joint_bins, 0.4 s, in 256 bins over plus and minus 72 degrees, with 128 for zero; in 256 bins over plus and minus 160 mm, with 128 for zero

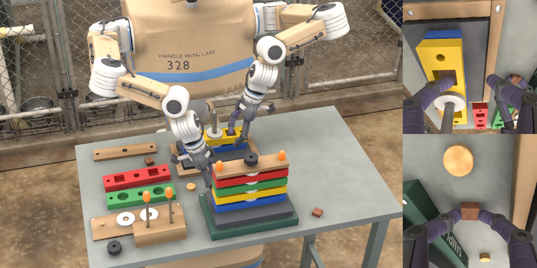R joints 104 9 -109 81 -54 14 2, 461 -34 879, 9 33 -94, -97 25 0, 20, tips 0 -19 146, 0 18 146. L joints 118 20 -107 112 -52 18 8, 353 56 949, 0 -35 -94, 100 0 0, 43, tips 0 31 146, 0 -29 146. Torso joints 446. Base. Camera 1748 -357 2168, -75 17 -64, 22 97 -1

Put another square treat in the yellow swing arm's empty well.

128 128 128 128 128 128 128 10 128 128 128 128 128 128 128 129 128 129 128 128 129 93 128 128 128 128 127 129 128 128 128 128
